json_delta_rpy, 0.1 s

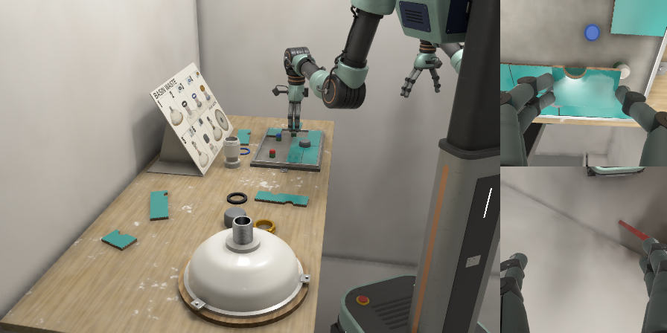R 432 -238 153, 0 0 -100, 0 100 0, 126, tips 0 -75 146, 12 74 147, -12 74 147. L 443 279 84, -1 0 -100, 86 -51 -1, 68, tips 0 45 145, 12 -40 146, -12 -40 146. Base. Camera -942 918 643, 85 -29 -43, -32 -95 -1

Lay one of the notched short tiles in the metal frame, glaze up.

{"left": {"position": {"x": 15.0, "y": -13.4, "z": -6.3}, "grip": 0.43}}
